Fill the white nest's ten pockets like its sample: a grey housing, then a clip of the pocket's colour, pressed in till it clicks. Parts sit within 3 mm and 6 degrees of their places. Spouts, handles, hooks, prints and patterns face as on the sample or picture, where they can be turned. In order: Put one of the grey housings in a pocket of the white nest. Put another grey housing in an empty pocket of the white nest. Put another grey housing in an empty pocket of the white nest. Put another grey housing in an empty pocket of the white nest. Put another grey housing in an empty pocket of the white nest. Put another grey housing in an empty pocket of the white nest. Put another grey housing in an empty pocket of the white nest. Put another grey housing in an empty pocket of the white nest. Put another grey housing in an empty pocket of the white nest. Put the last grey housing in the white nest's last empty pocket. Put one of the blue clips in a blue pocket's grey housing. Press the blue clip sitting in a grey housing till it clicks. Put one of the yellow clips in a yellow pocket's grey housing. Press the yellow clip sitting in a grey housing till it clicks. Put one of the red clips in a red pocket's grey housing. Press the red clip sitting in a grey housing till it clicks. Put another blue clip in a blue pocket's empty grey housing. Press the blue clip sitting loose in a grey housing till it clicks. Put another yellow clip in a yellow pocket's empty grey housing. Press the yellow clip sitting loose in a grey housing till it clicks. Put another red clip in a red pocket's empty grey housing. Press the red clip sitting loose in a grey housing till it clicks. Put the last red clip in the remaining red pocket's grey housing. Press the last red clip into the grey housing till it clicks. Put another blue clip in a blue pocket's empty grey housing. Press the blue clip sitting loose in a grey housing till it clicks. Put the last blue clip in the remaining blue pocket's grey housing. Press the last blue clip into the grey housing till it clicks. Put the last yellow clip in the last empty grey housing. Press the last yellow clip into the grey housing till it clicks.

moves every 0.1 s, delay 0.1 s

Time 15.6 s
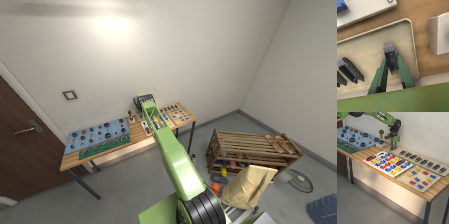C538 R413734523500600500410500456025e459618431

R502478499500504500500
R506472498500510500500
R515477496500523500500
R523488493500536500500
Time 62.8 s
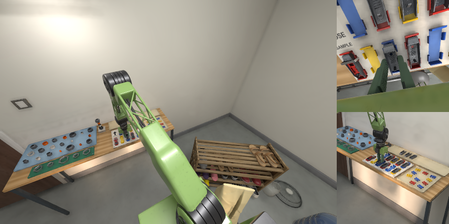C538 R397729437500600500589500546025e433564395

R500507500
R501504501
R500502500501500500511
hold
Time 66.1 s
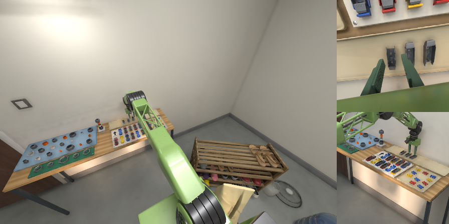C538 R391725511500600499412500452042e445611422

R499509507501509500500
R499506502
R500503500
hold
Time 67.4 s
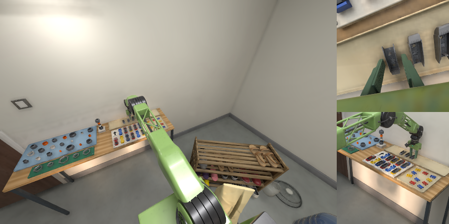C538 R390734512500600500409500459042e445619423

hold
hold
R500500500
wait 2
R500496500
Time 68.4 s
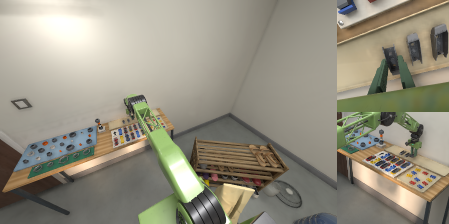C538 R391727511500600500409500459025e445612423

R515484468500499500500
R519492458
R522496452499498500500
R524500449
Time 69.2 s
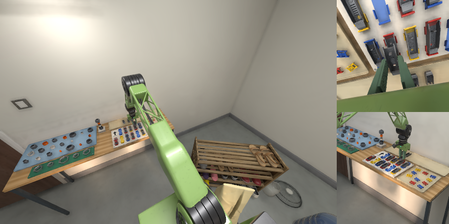C538 R409723473500600501410500456025e449570410

R524501448499499500500
R522502453499499500500
R518505461
R512508474499499499500
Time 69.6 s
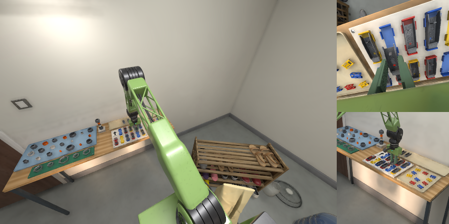C538 R418724455499600501411500454025e450561406

R506509486
R502508495
R501505499
hold
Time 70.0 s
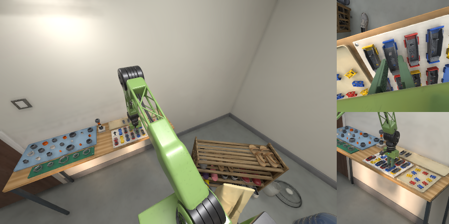C538 R421727449500600500411500454025e449560405

hold
hold
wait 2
R499502500
R499506500
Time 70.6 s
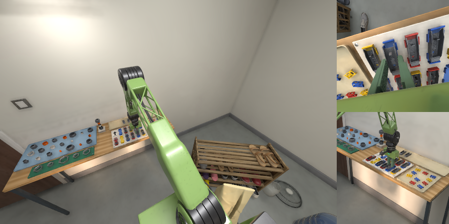C538 R421727449500600500411500454025e449561405

R499509500
R500510500
R500508500
R501507501
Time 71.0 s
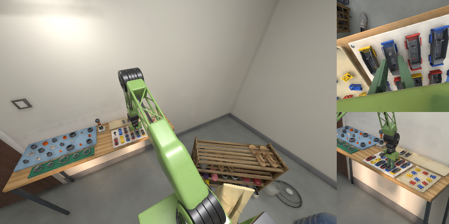C538 R420731449500600500411500454025e448564407

R501505501
R500503500500500500511
hold
R500501500
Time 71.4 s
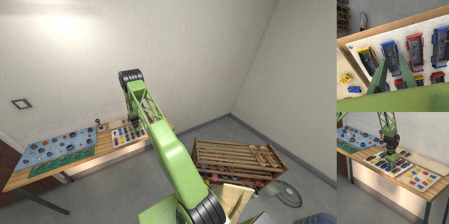C538 R421732449500600500411500454036e448565407

hold
hold
hold
R500494500
R499488501
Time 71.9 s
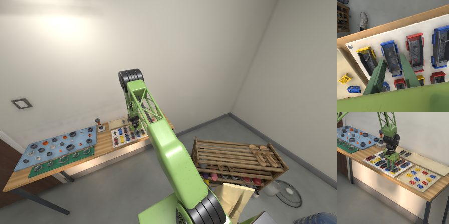C538 R421732449500600500411500454036e448564407

R496481505
R491479512500500500506
R481485526
R471493539
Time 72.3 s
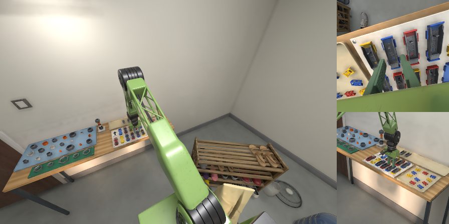C538 R418725453500600500411500454040e449561406

R465500547
R463500550
R462500552500499501500
R462501552
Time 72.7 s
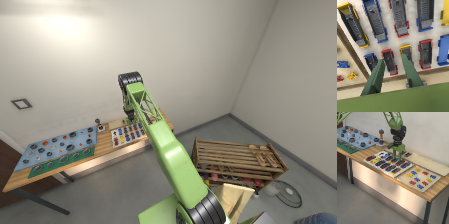C538 R403724473501600500411500454042e444576410

R464501550
R465501548
R468503543
R472504538
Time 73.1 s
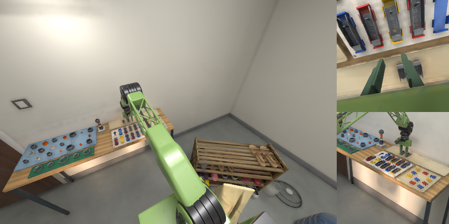C538 R389724491500600499412500453042e441591415

R477505531
R484509522
R491511512501499500500
R497507504
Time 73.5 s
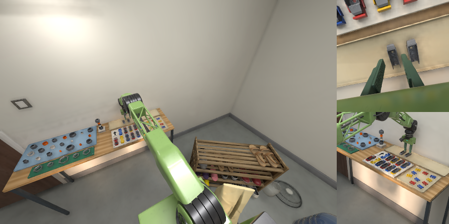C538 R379727504500600499412500453042e438615418

R499504501
hold
hold
hold
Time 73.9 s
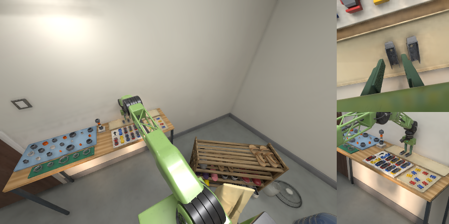C538 R378728505500600500412500452042e437616418

R500502500
R500506500
R501511500
R501514500
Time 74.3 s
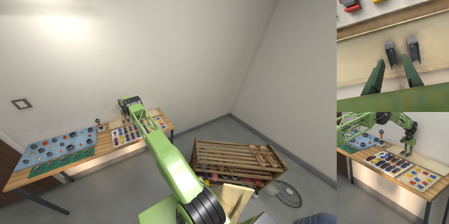C538 R378730505500600500412500452042e437618419

R501513500
R500508500500501500479
R500503501
R499501501
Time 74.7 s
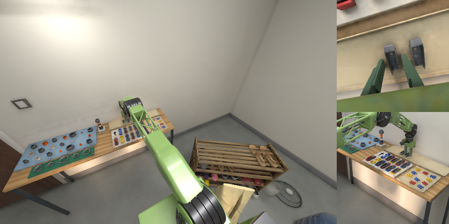C538 R378734505500600500412500453039e437621419

R499501501
hold
hold
R500496500
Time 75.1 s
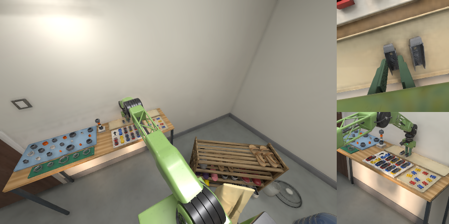C538 R378734505500600500412500453025e437622419

R500491500500499500500
R500480499500497500500
R500474496500493500500
R498476490500482500500
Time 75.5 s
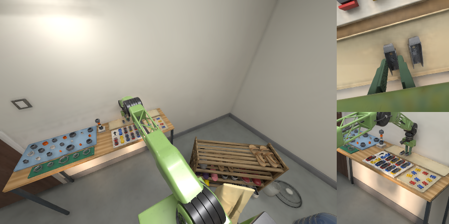C538 R378729505500600500413500450025e437615418

R497485483500470500500
R496494479500462500500
R496497477500458500500
R496499476500457500500
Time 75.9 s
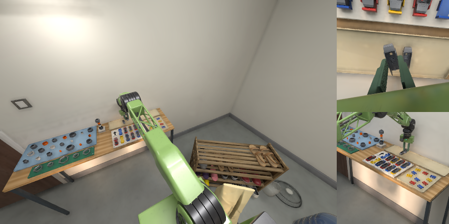C538 R377723499500600500438500422025e436605415

R497501476500456499500
R497500476500456499500
R496500476500456500500
R495499476500456500500
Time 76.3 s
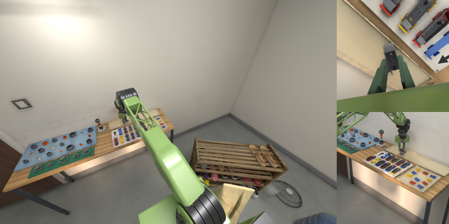C538 R376723487500600501506501400025e433594410

R496499476500456500500
R496500476499456499500
R496500476499456499500
R496500476500456500500
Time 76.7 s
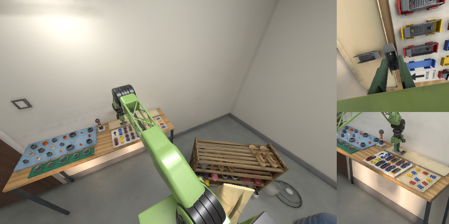C538 R374723477500600500565500424025e430588405

R496500476500456500500
R497499476500456500500
R496501476500456500500
R496501476500456500500
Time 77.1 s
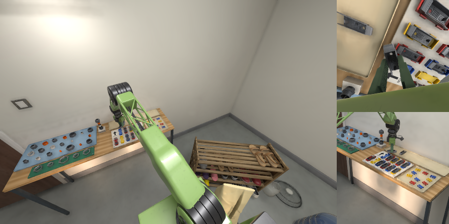C538 R373723467500600500598500479025e428582401

R496501478500458500500
R497503480500461500500
R498506485499471499500
R499508491500484500500
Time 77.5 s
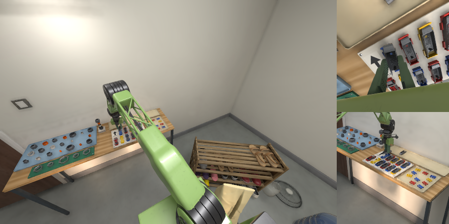C538 R371724458500600500593500537025e426579397

R499507496500493500500
R500504499
R500502500
hold
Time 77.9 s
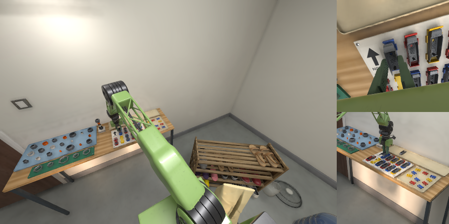C538 R371727456500600500589500546025e425580397

hold
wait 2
R500503499
R500506499
R500509499
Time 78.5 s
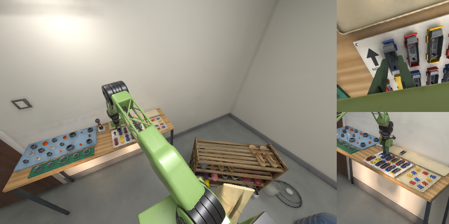C538 R371727456500600500589500546025e425580397

R500510500
R500509500
R501507500
R501504500
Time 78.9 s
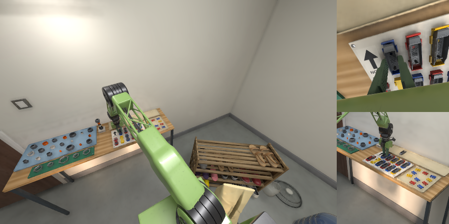C538 R371731456500600500589500546025e424583398

R500502500500500500511
R500502500
hold
hold
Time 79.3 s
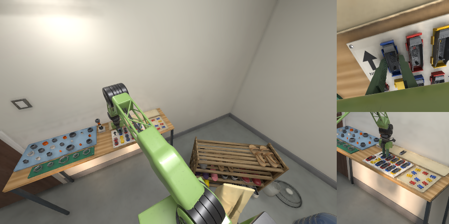C538 R371732456500600500589500546036e424584398

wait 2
R500495500
R500489500
R500483502500504500500
R499481506500511500506
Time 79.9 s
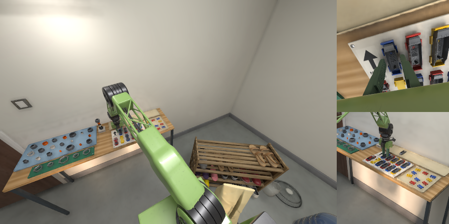C538 R371730456500600500589500546036e424582398

R498486512500525500500
R498494518500537500500
R498501521500542500500
R497501521500543500500
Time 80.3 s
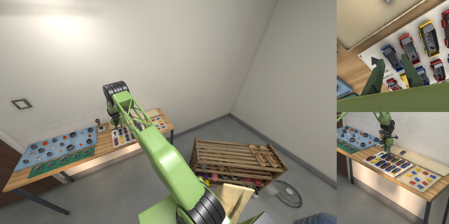C538 R371725462500600500600500506042e426582399

R497499520500543500500
R498500521500543500500
R498501521500543501500
R497500521501543501500
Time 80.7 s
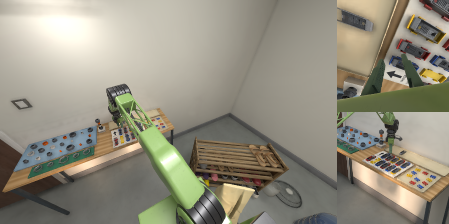C538 R370725469500600500588499453042e427587402

R497500520500543500500
R497501520500543500500
R497500521500543500500
R498499521500543500500
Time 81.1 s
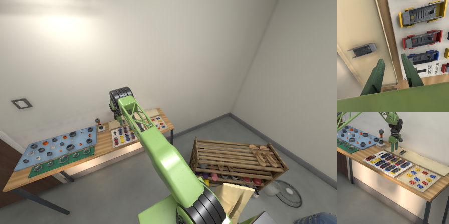C538 R368725479500600500535500406042e428596406

R498501521500543500500
R498500521500542500500
R497500520500542500500
R497500521501543500500
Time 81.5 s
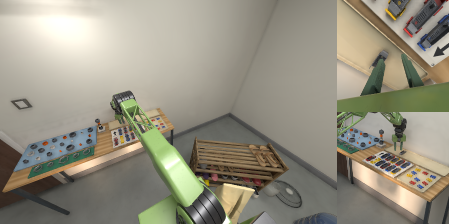C538 R367725488500600499474500404042e429605410

R497502520501543500500
R497503520500542501500
R498506516500533501500
R499508510500520500500
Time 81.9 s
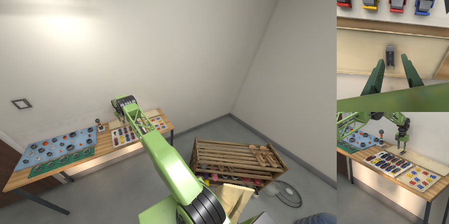C538 R366725496500600500423500437042e430616413

R499507504500509500500
R500505502
hold
hold
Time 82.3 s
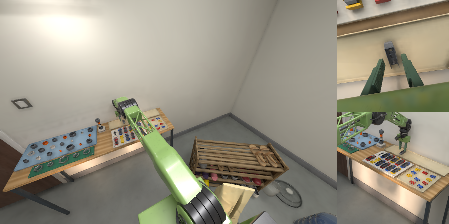C538 R365728498500600500415500447042e430620414

hold
R500502500
R501506500
R502512500
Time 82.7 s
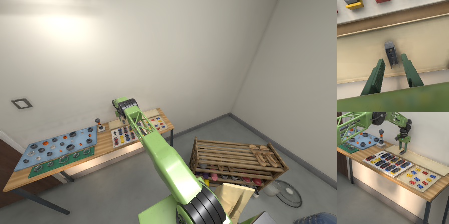C538 R366729498500600500416500447042e430621414

R502515500
R501513500500501500500
R500508501500501500479
R499503501
